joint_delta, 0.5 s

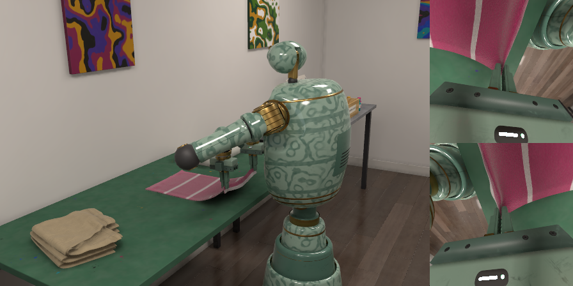R joints 64 35 -83 132 106 -121 45, 292 -109 94, -5 1 -100, 100 0 -5, 4. L joints 68 44 -87 135 105 -114 37, 295 153 95, -6 1 -100, -100 0 6, 5. Torso joints 341. Base. Camera -576 1626 764, 51 -82 -27, -85 -52 -3

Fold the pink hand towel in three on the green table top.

R572497507536632489556496 L582501501534632488546501 B500500500
